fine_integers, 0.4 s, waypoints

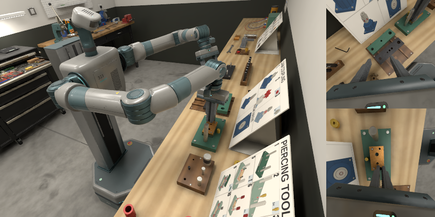R 681 30 58, -1 0 -100, -98 21 1, 8. L 618 328 129, 37 -27 -89, -57 -82 1, 71. Base. Camera 815 -636 629, -41 70 -59, 89 44 -10
68069,2997,5752,19718,-24341,-80,828,61835,32837,12866,27844,-8722,6748,7089,0,0,0

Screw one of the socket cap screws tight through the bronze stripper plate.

68158,2873,5639,19749,-24301,4,2328,61850,32806,12783,27821,-8806,6763,7088,-10,8,1
